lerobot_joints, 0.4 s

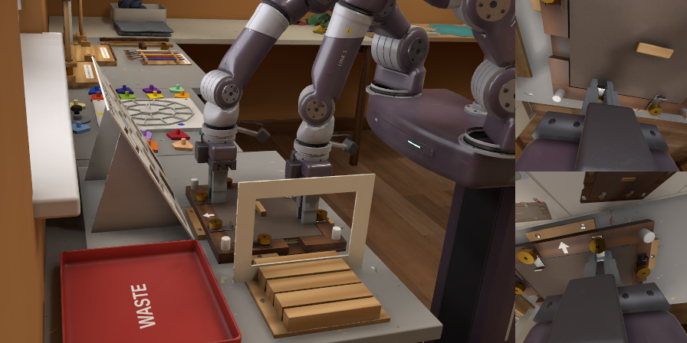R joints -17 49 20 72 0 39 17, 518 -49 36, 0 0 -100, 1 -100 0, 15. L joints -21 25 35 104 0 17 22, 367 70 36, -1 1 -100, 1 -100 -1, 15. Torso joints 675. Base. Camera 804 1054 549, -30 -88 -37, -95 29 6
{"right_j1.pos": -17.0, "right_j2.pos": 48.7, "right_j3.pos": 20.2, "right_j4.pos": 71.9, "right_j5.pos": -0.2, "right_j6.pos": 39.2, "right_j7.pos": 16.8, "right_grip.pos": 16, "left_j1.pos": -21.3, "left_j2.pos": 25.2, "left_j3.pos": 34.9, "left_j4.pos": 103.9, "left_j5.pos": -0.3, "left_j6.pos": 16.6, "left_j7.pos": 21.9, "left_grip.pos": 16, "t1.pos": 675.0, "forward.pos": 0.0, "left.pos": 0.0, "turn_left.pos": 0.0}

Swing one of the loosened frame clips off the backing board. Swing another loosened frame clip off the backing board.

{"right_j1.pos": -17.1, "right_j2.pos": 48.1, "right_j3.pos": 20.0, "right_j4.pos": 72.1, "right_j5.pos": -0.1, "right_j6.pos": 39.8, "right_j7.pos": 16.8, "right_grip.pos": 0, "left_j1.pos": -21.3, "left_j2.pos": 24.5, "left_j3.pos": 34.7, "left_j4.pos": 104.3, "left_j5.pos": -0.4, "left_j6.pos": 17.1, "left_j7.pos": 22.1, "left_grip.pos": 0, "t1.pos": 675.0, "forward.pos": -0.1, "left.pos": 0.0, "turn_left.pos": 0.0}
